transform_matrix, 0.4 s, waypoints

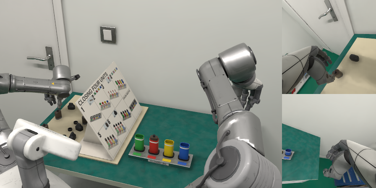R 624 -248 411, 0 0 -100, 100 0 0, 39, tips 14 23 134, 25 78 135, 6 78 135, -11 43 72. L 528 657 93, 0 0 -100, 1 -100 0, 37, tips 14 -24 134, 26 -77 136, 6 -77 135, -11 -43 71. Base. Camera -204 -595 959, 64 59 -50, 68 -73 0
right matrix: -0.002 1.000 -0.003 0.624 1.000 0.002 -0.002 -0.248 -0.002 -0.003 -1.000 0.411; gripper: 0.039; thumb: 0.014 0.023 0.134; index: 0.025 0.078 0.135; middle: 0.006 0.078 0.135; ring: -0.011 0.043 0.072
left matrix: 1.000 0.013 -0.004 0.528 0.013 -1.000 0.003 0.657 -0.004 -0.003 -1.000 0.093; gripper: 0.037; thumb: 0.014 -0.024 0.134; index: 0.026 -0.077 0.136; middle: 0.006 -0.077 0.135; ring: -0.011 -0.043 0.071
base: 0.000 0.000 0.000

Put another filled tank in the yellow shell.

left matrix: 1.000 0.013 -0.005 0.528 0.013 -1.000 0.003 0.655 -0.005 -0.003 -1.000 0.094; middle: 0.006 -0.078 0.135
